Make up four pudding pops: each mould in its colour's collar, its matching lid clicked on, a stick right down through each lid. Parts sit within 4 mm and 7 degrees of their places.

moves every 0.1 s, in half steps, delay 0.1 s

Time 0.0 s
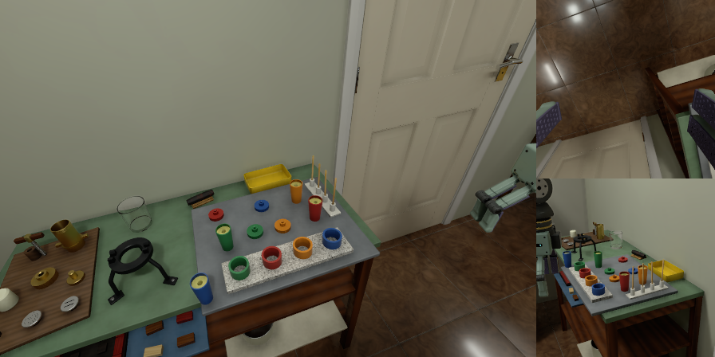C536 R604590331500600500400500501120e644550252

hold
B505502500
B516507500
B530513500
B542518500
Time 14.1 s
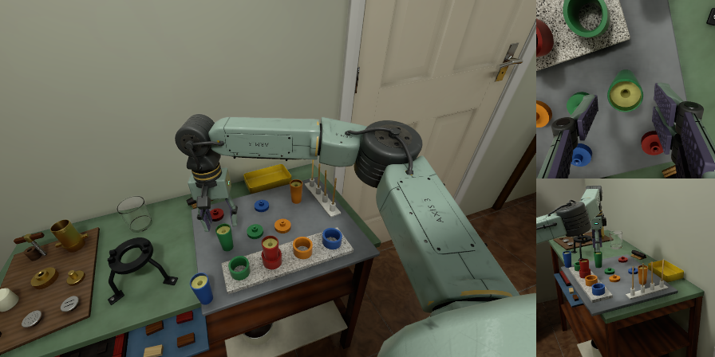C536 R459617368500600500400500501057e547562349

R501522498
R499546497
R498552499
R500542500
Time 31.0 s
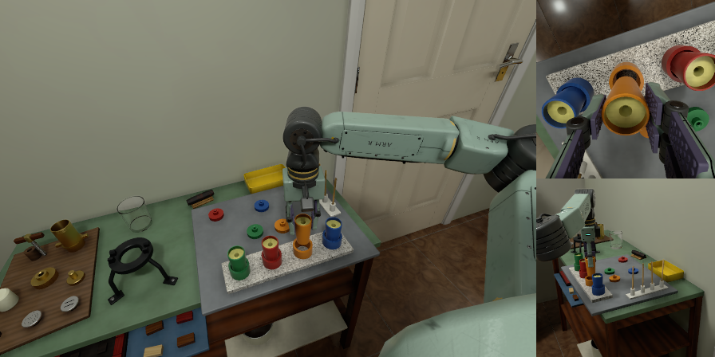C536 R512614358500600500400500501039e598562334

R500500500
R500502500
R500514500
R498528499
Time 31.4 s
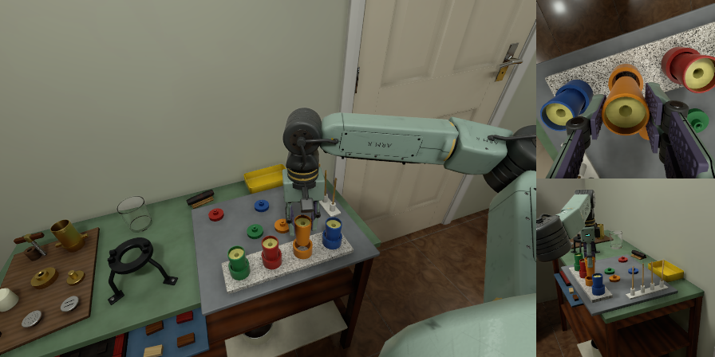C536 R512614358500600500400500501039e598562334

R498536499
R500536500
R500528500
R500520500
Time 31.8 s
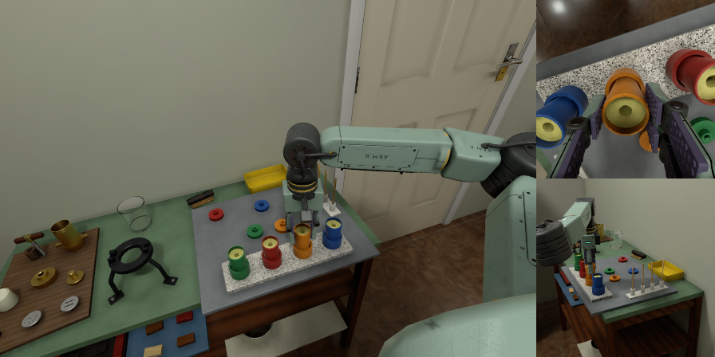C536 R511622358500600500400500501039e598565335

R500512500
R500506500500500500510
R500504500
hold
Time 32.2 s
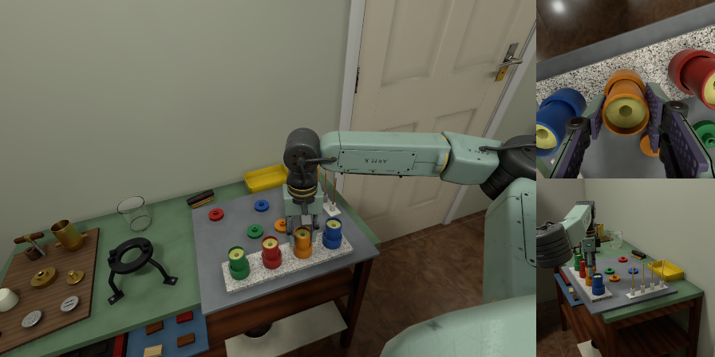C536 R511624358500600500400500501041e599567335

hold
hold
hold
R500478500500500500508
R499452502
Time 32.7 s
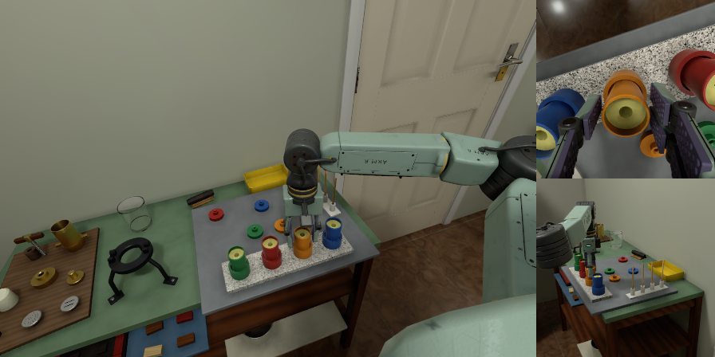C536 R511624358500600500400500501050e599567335

R498428506
R494420515
R482454538
R471500559500500500476
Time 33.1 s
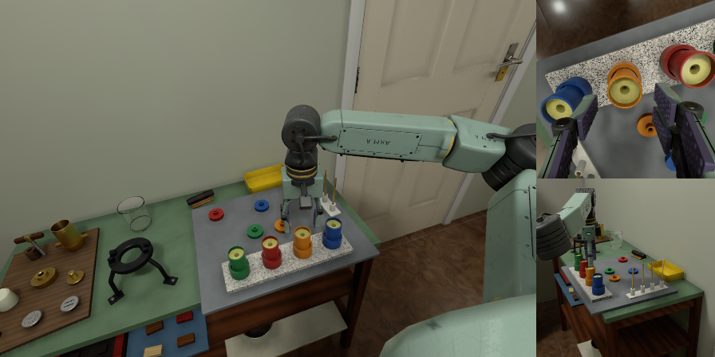C536 R511610360500600500400500501058e597560335

R467540569
R469562565
R470572561
R474572558
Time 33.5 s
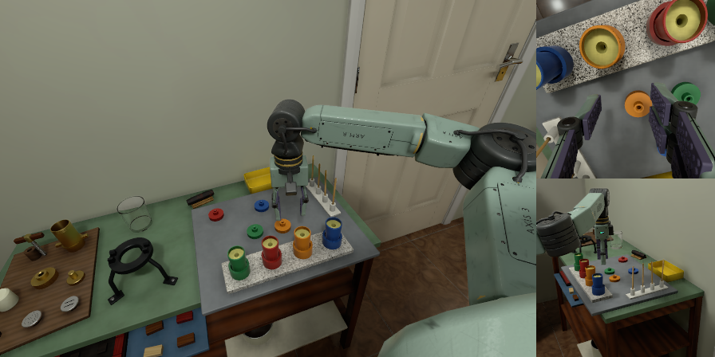C536 R504616373500600499400500501047e588564340

R479562545
R486546529
R495524513
R498508504
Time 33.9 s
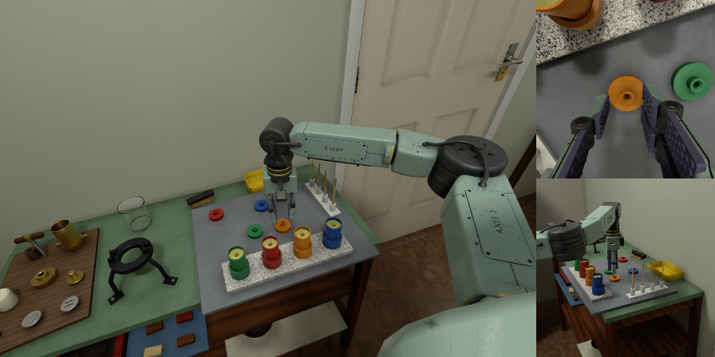C536 R500629383500600499400500501034e581570345

hold
hold
R500514500
R500528500
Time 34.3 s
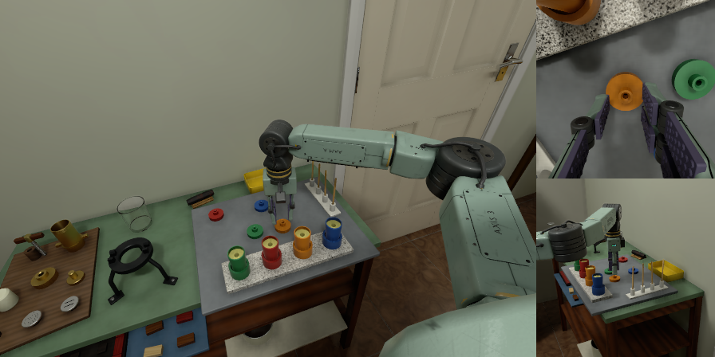C536 R499630383500600500400500501034e581571345

R500532500
R500524500
hold
R500504500
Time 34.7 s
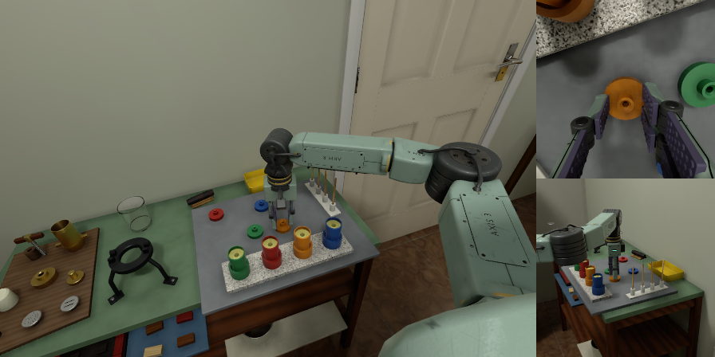C536 R499636383500600500400500501034e581574345

R500500500500500500476
R500502500
hold
hold
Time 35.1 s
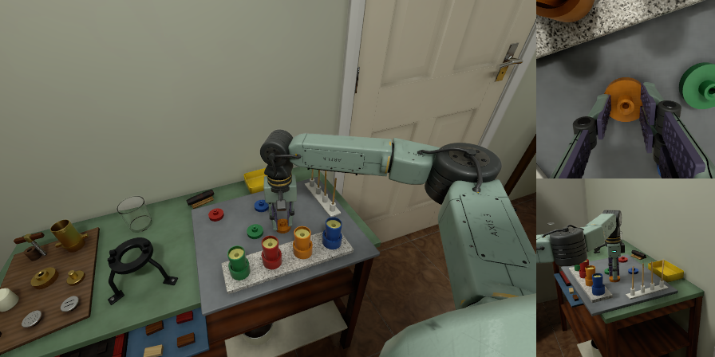C536 R499636383500600500400500501027e581574345

hold
hold
hold
R500500500500500500494
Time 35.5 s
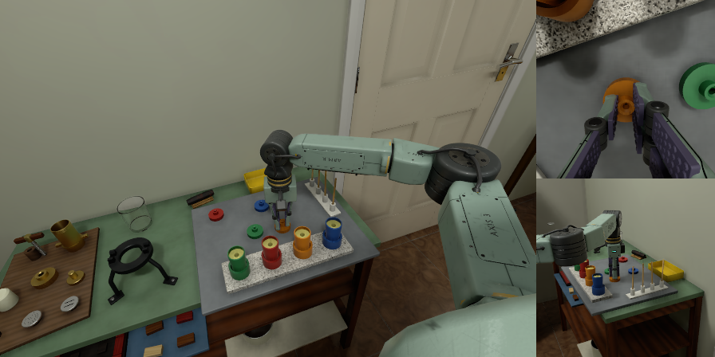C536 R499636383500600500400500501014e581574345

hold
hold
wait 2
R500476500
R501448498
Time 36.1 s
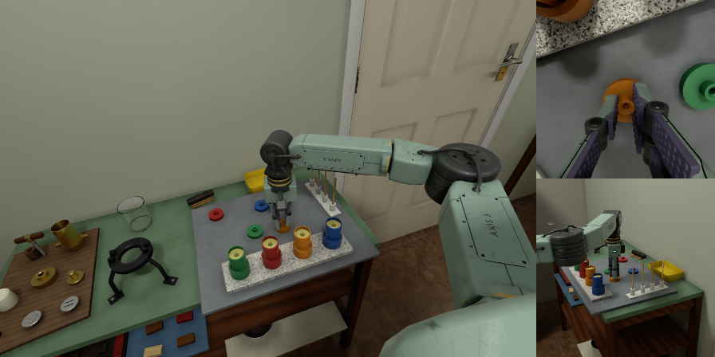C536 R499636383500600500400500501014e581574345

R505420489
R513406475
R523412455
R531428435
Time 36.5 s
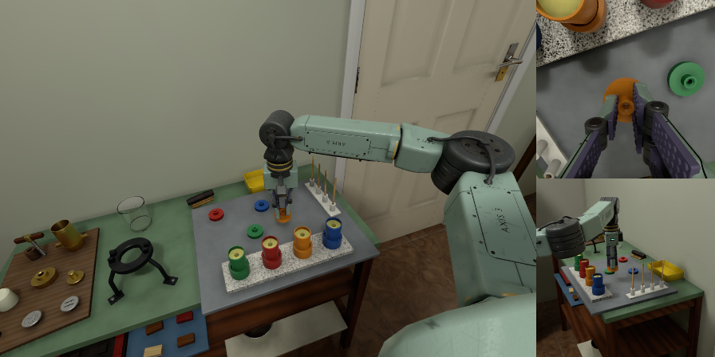C536 R501621381500600501400500501014e583566343

R540450419
R542474414
R534500430
R521516455
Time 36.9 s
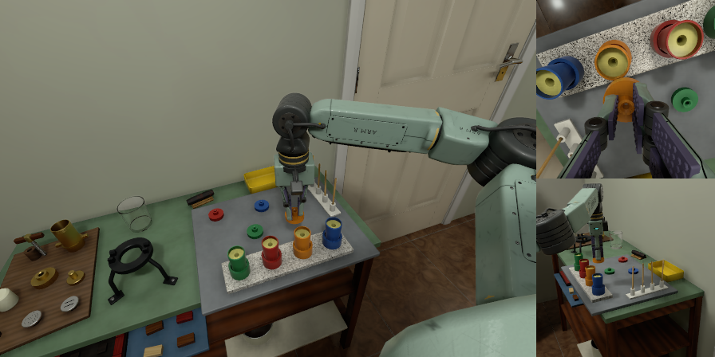C536 R509609364500600501400500501014e594559336

R511516479
hold
hold
hold
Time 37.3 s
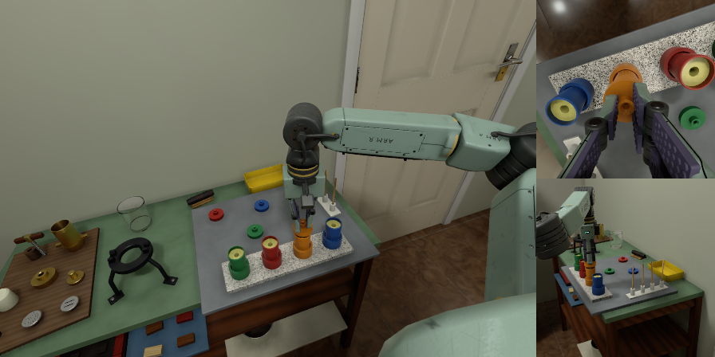C536 R512611358500600500400500501014e598560334

R500510500500500500504
R500516500
R500516500
R500514500
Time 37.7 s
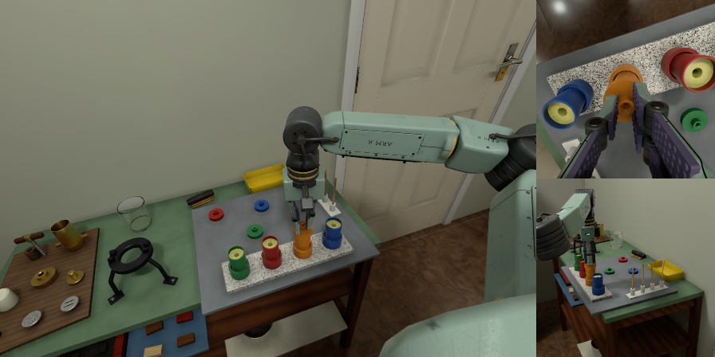C536 R512613358500600500400500501014e598561334

R498514499
R500514500
R500516500
R500522500
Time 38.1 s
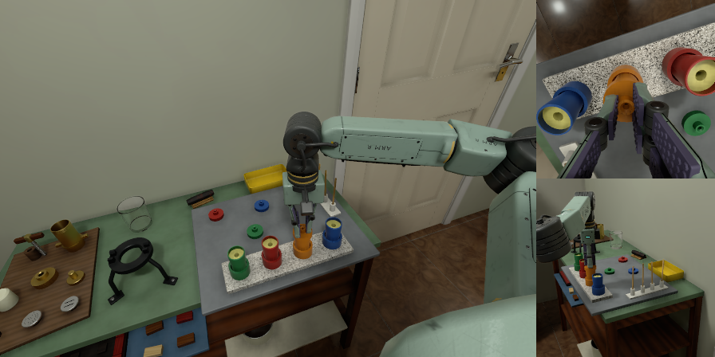C536 R511616358500600500400500501014e598563334

R500528500
R502532501
hold
hold
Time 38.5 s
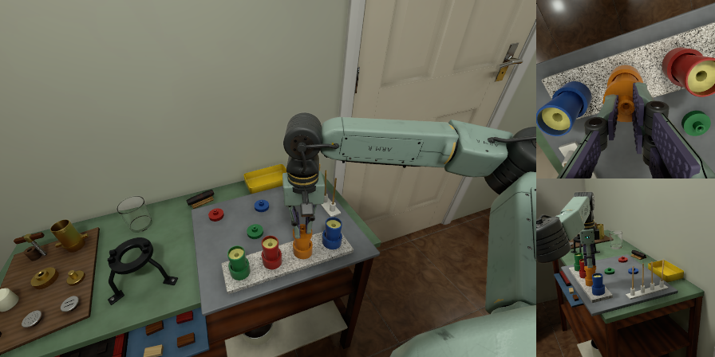C536 R511616358500600501400500501014e598563334

R502516501
R502502501498500499510
R502498501
R500498500
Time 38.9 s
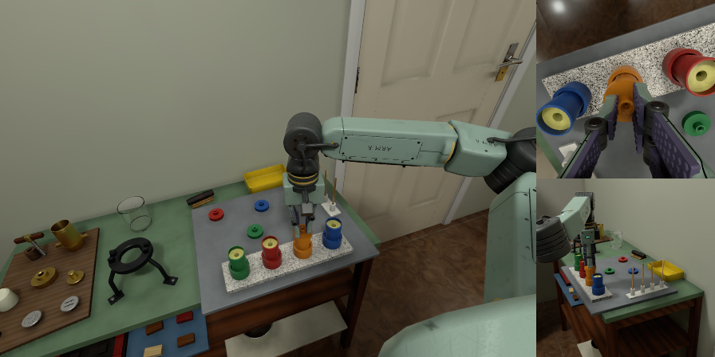C536 R512616358500600500400500501016e599563334

hold
R500496500500500500509
R499478502
R493462506
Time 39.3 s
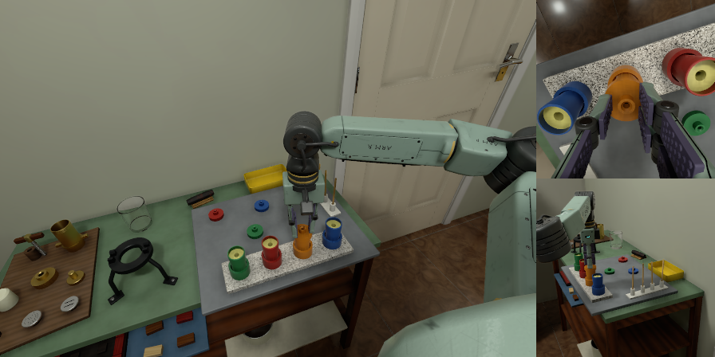C536 R512615358500600500400500501031e598562334

R468464519
R444478535
R431510545
R431540545
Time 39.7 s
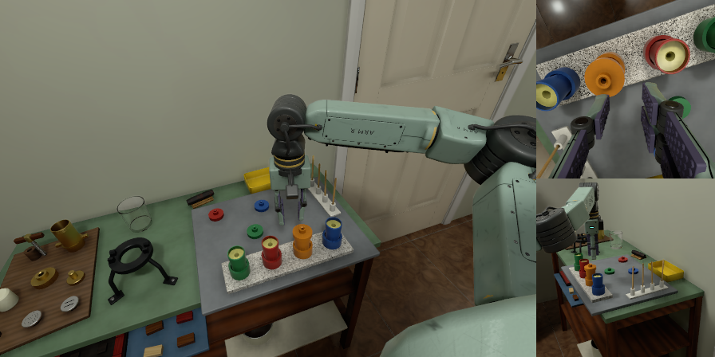C536 R503609363500600500400500501033e591559337

R431554545
R430558544
R432558543
R437558543
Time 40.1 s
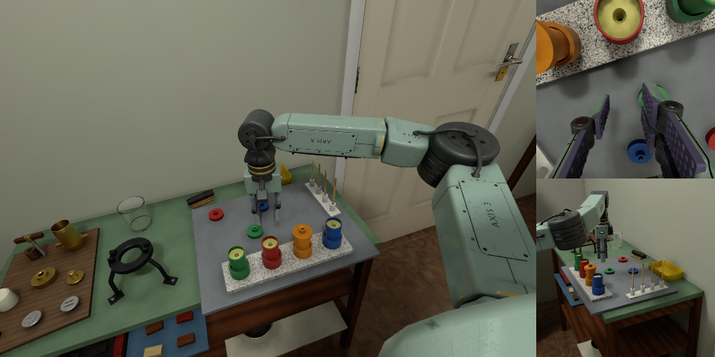C536 R488620373500600499400500501033e576564345

R452550532
R470538520
R487522510
hold
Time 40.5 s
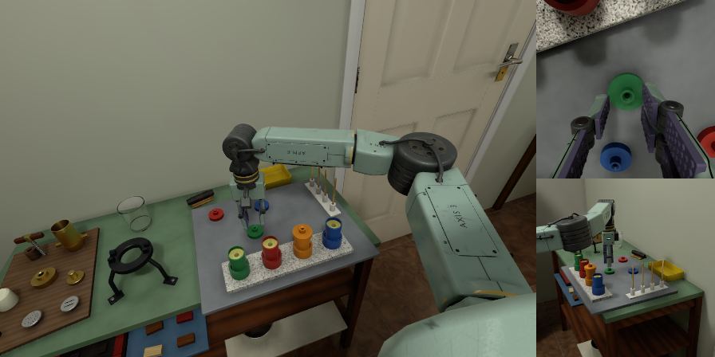C536 R479630379500600499400500501033e564569349

R500500500
hold
R500502500
R500514500
R500526500
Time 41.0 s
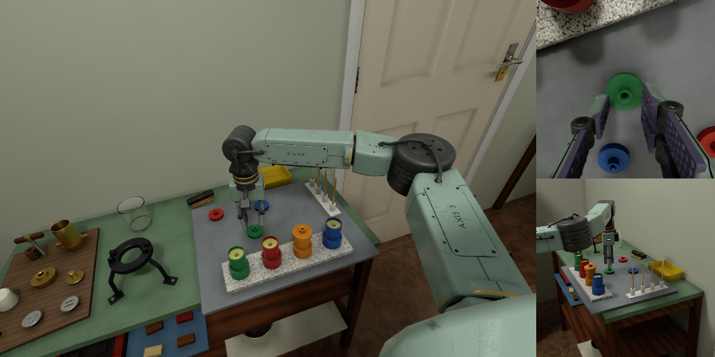C536 R478630379500600500400500501033e564570349

R500528500
R500524500
R500514500
hold
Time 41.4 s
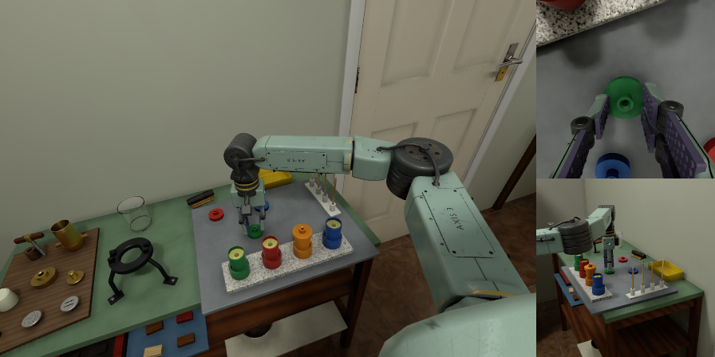C536 R478636379500600500400500501033e564573349

hold
R500500500500500500476
R500502500
hold
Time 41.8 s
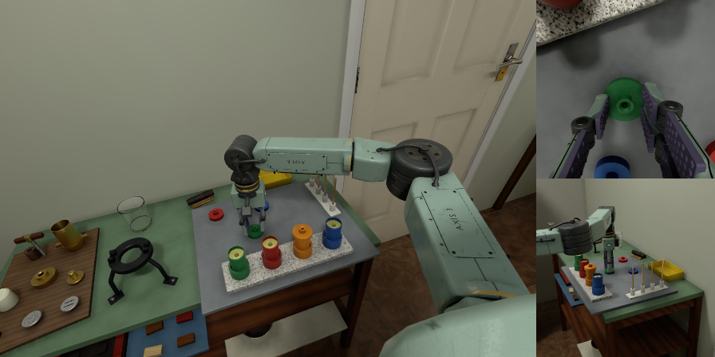C536 R478636379500600500400500501031e564573349

hold
hold
hold
hold
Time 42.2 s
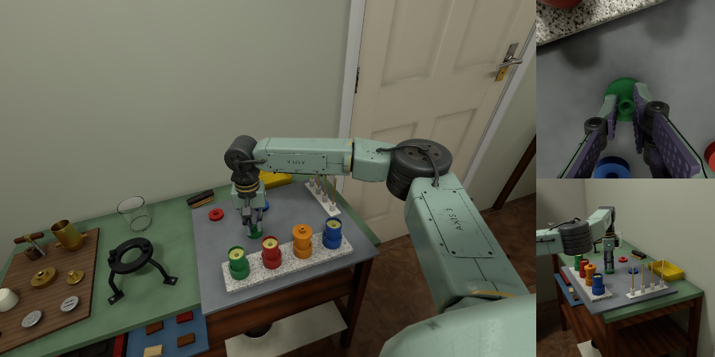C536 R478636379500600500400500501015e564573349

R500500500500500500494
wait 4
R500480500
R499456497
R497434486
R494422472
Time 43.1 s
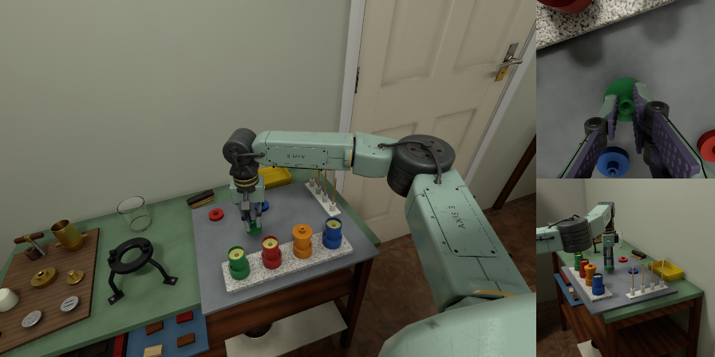C536 R478630379500600500400500501015e564571349

R489424452
R486434436
R483452426
R481462414
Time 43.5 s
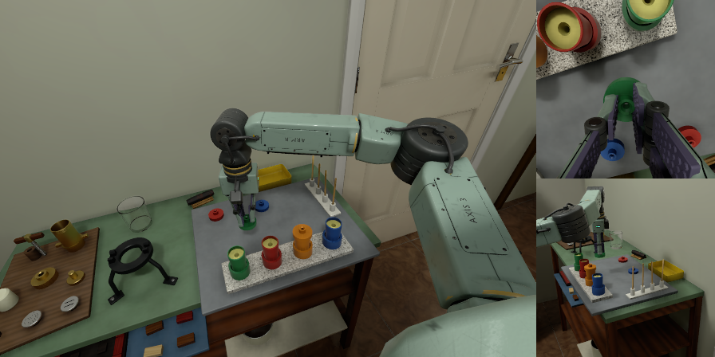C536 R476614367500600501400500501015e564562347

R480474412
R481484416
R487500438
R492514462
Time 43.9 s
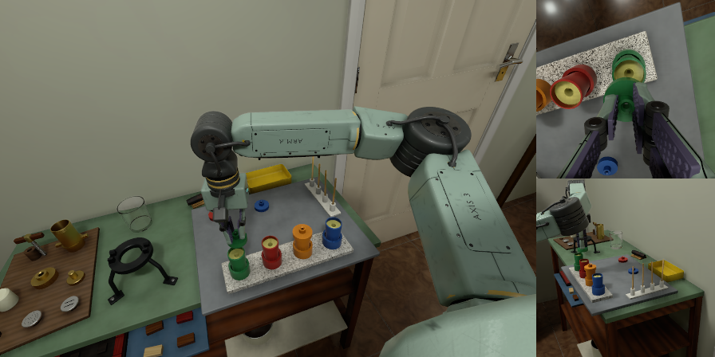C536 R472609349500600501400500501015e562557346

R495514481
hold
hold
hold
R500508500
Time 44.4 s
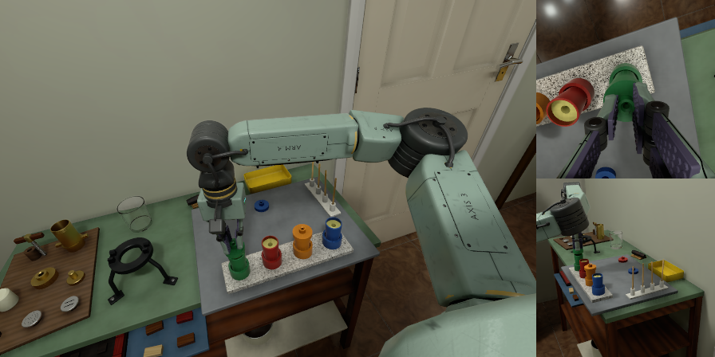C536 R471611345500600500400500501015e561557346

R500516500
R500518500
R500514500
R500512500
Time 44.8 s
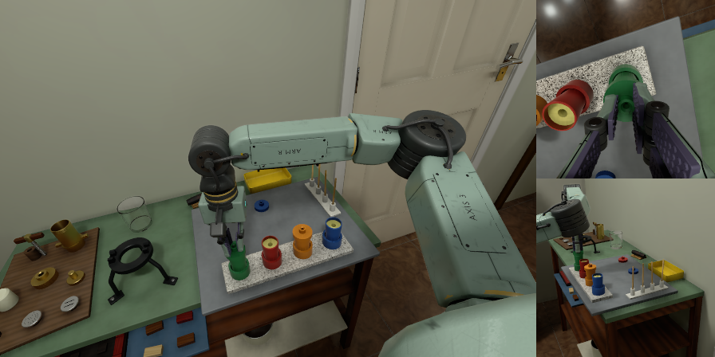C536 R471614345500600500400500501015e561558347

R500512500
R500516500
R500520500
R500526500
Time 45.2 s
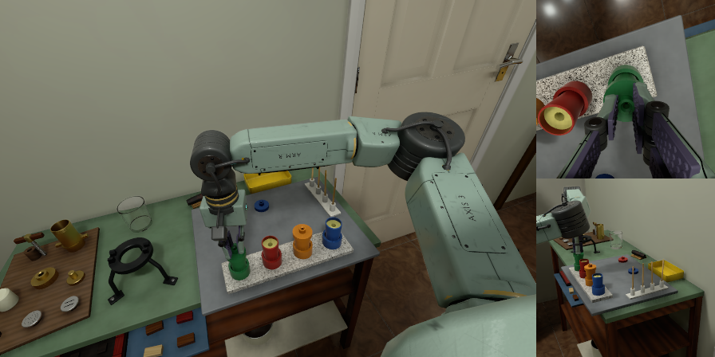C536 R471616345500600500400500501015e561559347

R500530500
R500532500
hold
hold
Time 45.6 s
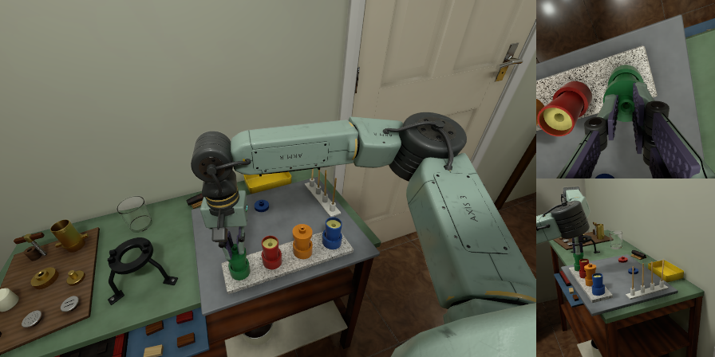C536 R471616345499600501400499501015e562559347

R499514502
R499500502498500499510
R500498500
hold
R500498500
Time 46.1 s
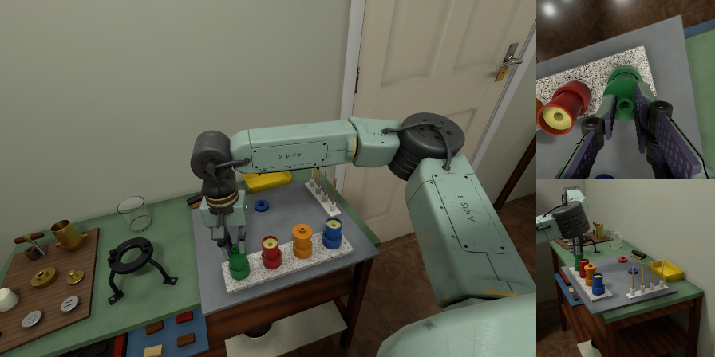C536 R471616345500600500400500501023e562559347

R500494500500500500508
R498476504
R495458513
R480462544
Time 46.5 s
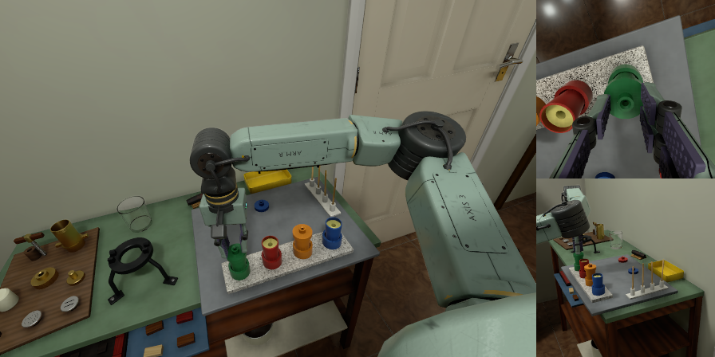C536 R471613346500600500400500501033e561558347

R464478576
R458506591
R457526593
R459540593
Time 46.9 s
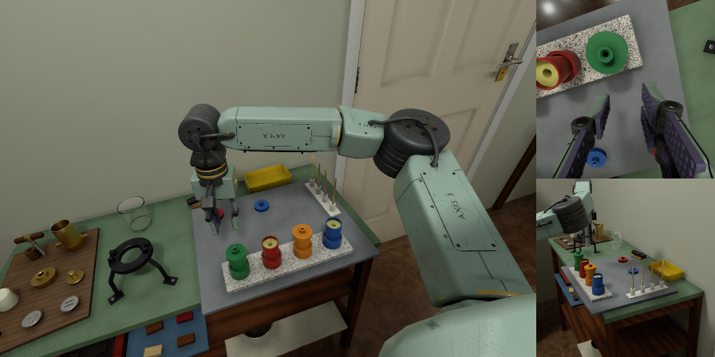C536 R464609359500600500400500501033e554558347

R458544591
R459546589
R459548589
R459550589
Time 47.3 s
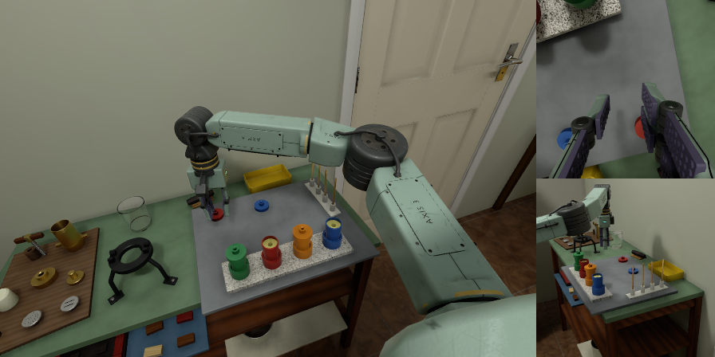C536 R455617379500600499400500501033e540564348

R459550587
R471542566
R479534545
R488518523
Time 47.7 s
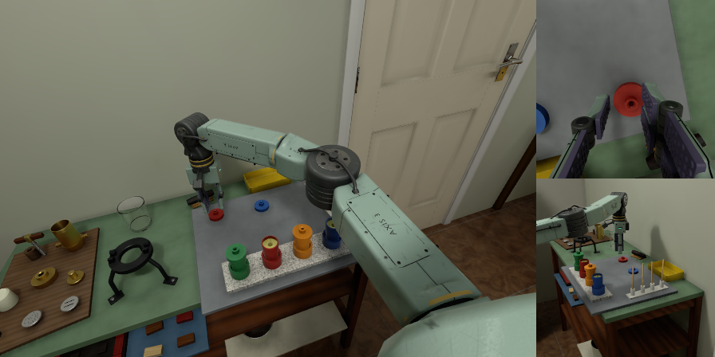C536 R447627397500600499400500501033e522572346

R497508507503500499500
R499500502
hold
hold
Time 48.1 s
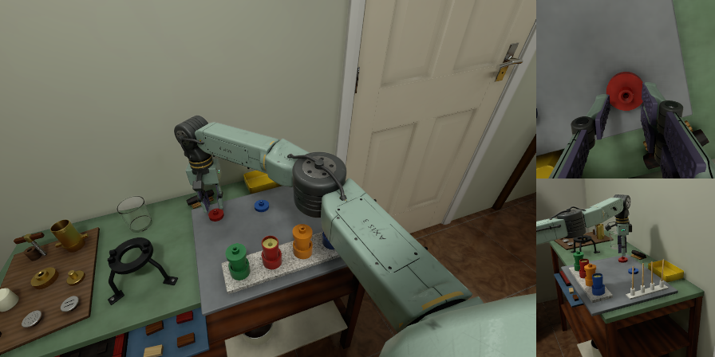C536 R446630400500600500400500501033e517573344

R500516500
R500528500
R500530500
R500524500
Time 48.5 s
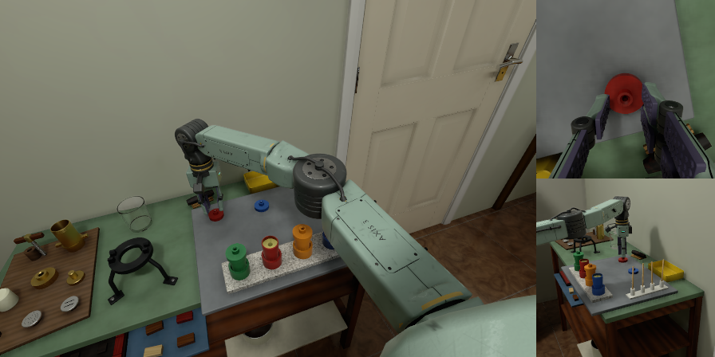C536 R446633400500600500400500501033e518575344

R500516500
hold
hold
R500500500500500500477
hold
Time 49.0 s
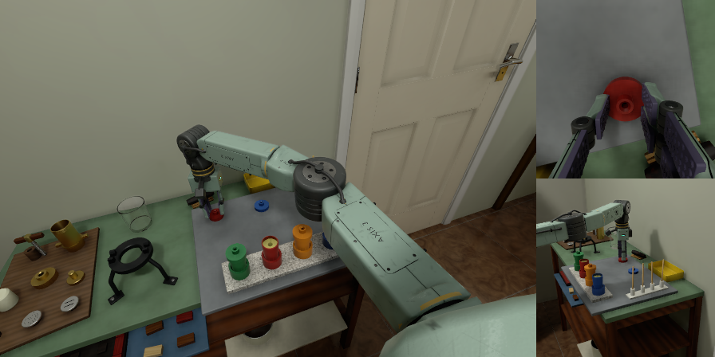C536 R446636400500600500400500501033e518576345

R500502500
hold
hold
hold
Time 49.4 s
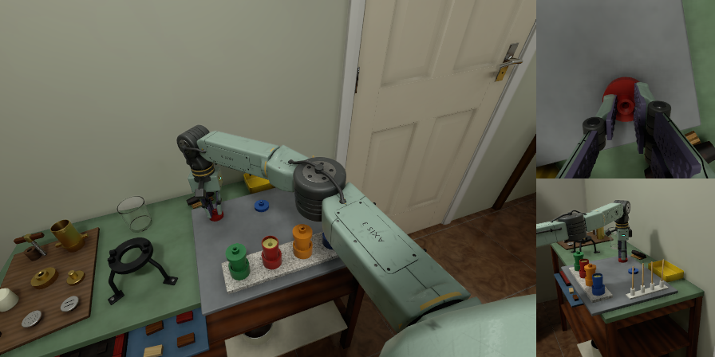C536 R446636400500600500400500501015e518577345

hold
R500500500500500500494
hold
hold
hold
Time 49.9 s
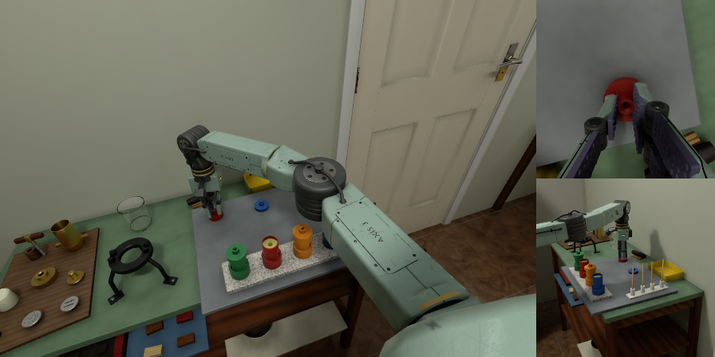C536 R446636400500600500400500501015e518577345

hold
R503480497
R508458490
R526444474
R545442454
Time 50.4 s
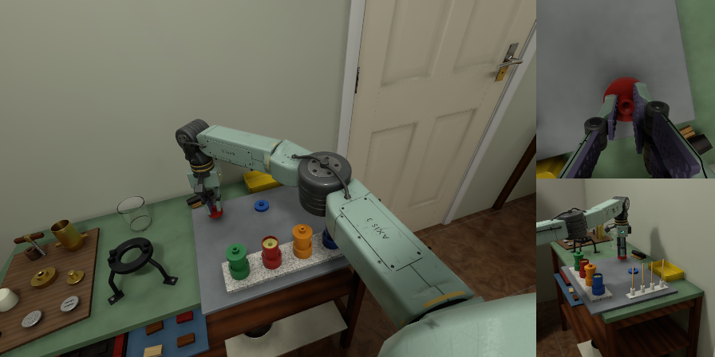C536 R447630398500600501400500501015e520574345

R557446441
R562456435
R563466431
R563470431
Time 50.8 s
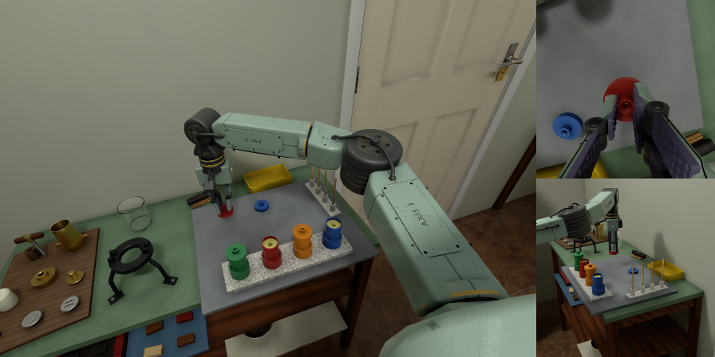C536 R460619385500600501400500501015e541566349

R566470430
R568472431
R566476430
R566478430
